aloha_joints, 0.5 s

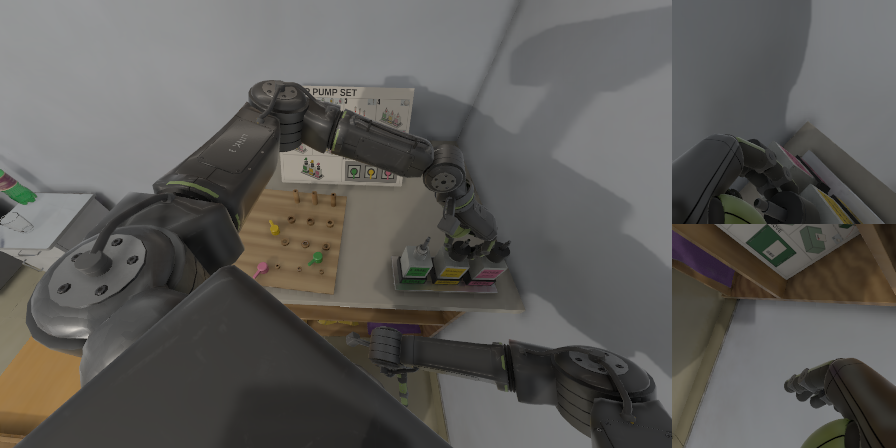R joints 57 2 -125 94 -135 95 -82, 241 -76 686, -36 -56 -75, 91 -4 -40, 96, tips 15 -12 123, 21 106 124, 4 106 125, -13 107 122, -28 104 102. L joints 87 29 -102 95 88 -40 -2, 481 -3 934, -1 0 -100, -37 93 0, 31, tips 16 -23 124, 24 -70 125, 6 -70 125, -10 -40 63, -21 -39 58. Torso joints 456. Base. Head 37 53. Camera 82 46 1416, 47 36 -80, 61 -79 0
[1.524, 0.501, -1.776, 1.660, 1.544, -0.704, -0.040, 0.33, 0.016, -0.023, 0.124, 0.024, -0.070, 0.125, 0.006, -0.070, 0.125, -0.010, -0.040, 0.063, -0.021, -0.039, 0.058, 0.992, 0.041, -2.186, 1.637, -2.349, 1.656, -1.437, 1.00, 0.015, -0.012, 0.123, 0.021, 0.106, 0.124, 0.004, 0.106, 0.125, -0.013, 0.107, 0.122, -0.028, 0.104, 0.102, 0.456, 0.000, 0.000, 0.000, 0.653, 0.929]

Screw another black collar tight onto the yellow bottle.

[1.410, 0.360, -1.585, 1.288, 2.033, -1.127, -1.118, 0.17, 0.017, -0.041, 0.120, 0.023, -0.060, 0.124, 0.006, -0.060, 0.122, -0.010, -0.040, 0.059, -0.021, -0.040, 0.054, 0.990, 0.041, -2.187, 1.635, -2.350, 1.655, -1.437, 1.00, 0.015, -0.012, 0.123, 0.021, 0.106, 0.124, 0.004, 0.106, 0.125, -0.013, 0.107, 0.122, -0.028, 0.104, 0.102, 0.457, 0.000, 0.000, 0.000, 0.652, 0.929]
